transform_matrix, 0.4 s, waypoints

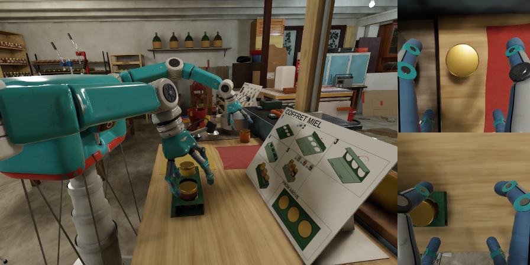R 480 -241 957, 32 4 -95, -55 -80 -22, 99, tips 0 -56 123, 57 0 123, 0 56 123, -57 0 123. L 669 414 916, 36 6 -93, 76 -59 25, 126, tips 0 73 124, 71 0 124, 0 -71 124, -71 0 124. Base. Camera 540 -684 1219, -9 95 -31, 100 8 -3
right matrix: 0.771 -0.553 0.317 0.480 -0.594 -0.804 0.042 -0.241 0.232 -0.220 -0.947 0.957; gripper: 0.099; thumb: 0.000 -0.056 0.123; index: 0.057 0.000 0.123; middle: 0.000 0.056 0.123; ring: -0.057 0.000 0.123
left matrix: 0.535 0.765 0.359 0.669 0.803 -0.592 0.064 0.414 0.262 0.254 -0.931 0.916; gripper: 0.126; thumb: 0.000 0.073 0.124; index: 0.071 0.000 0.124; middle: 0.000 -0.071 0.124; ring: -0.071 0.000 0.124
base: 0.000 0.000 0.000

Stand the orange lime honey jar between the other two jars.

right matrix: 0.766 -0.559 0.316 0.481 -0.600 -0.799 0.041 -0.242 0.229 -0.221 -0.948 0.957
left matrix: 0.528 0.772 0.355 0.678 0.812 -0.581 0.056 0.420 0.249 0.259 -0.933 0.901; gripper: 0.106; thumb: 0.000 0.059 0.123; index: 0.060 0.000 0.123; middle: 0.000 -0.059 0.124; ring: -0.059 0.000 0.124
base: -0.001 0.000 0.000
